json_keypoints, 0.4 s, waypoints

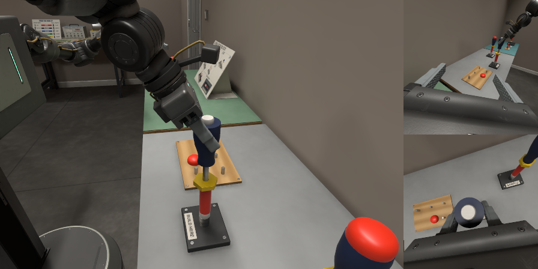R 633 -272 1066, 56 1 -83, 1 -100 0, 51. L 509 341 1115, 61 -78 -16, -79 -59 -17, 110. Camera 564 -638 1286, 13 85 -50, 99 -14 1
{"right": {"points": [566.1, -272.6, 1165.6, 632.8, -236.6, 1066.0, 633.4, -307.3, 1066.0]}, "left": {"points": [435.6, 434.5, 1133.9, 457.5, 303.3, 1103.5, 560.3, 379.6, 1126.2]}}

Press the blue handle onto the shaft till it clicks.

{"right": {"points": [565.3, -273.4, 1128.2, 631.8, -241.8, 1028.7, 632.9, -302.6, 1028.7]}, "left": {"points": [435.1, 434.4, 1134.3, 457.0, 303.2, 1103.9, 559.8, 379.5, 1126.6]}}
